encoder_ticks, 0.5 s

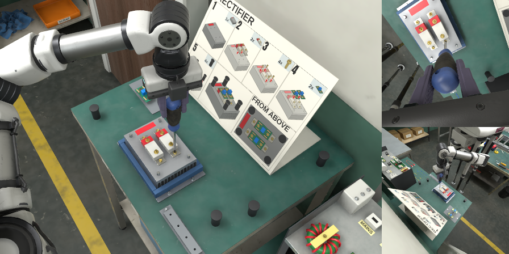R joints -90 110 67 105 65 106 -109, 601 234 238, -1 1 -100, 100 -5 -1, 33. Torso joints 598. Base. Camera 430 -288 906, 23 55 -80, 93 -38 0
1026,3294,2816,3240,2782,3254,805,33,598,0,0,2048

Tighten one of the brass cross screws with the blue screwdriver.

1033,3282,2805,3238,2793,3264,1579,24,596,0,0,2048
